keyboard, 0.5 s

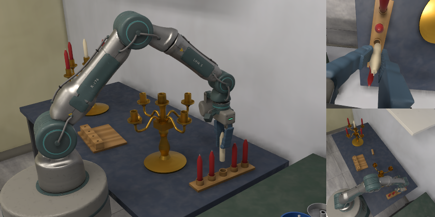R 187 697 1296, 1 100 0, -43 1 90, 19. Base. Camera 841, -2 39 92, 100 5 0

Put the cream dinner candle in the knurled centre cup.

> a37 r111 w22 i1 x19
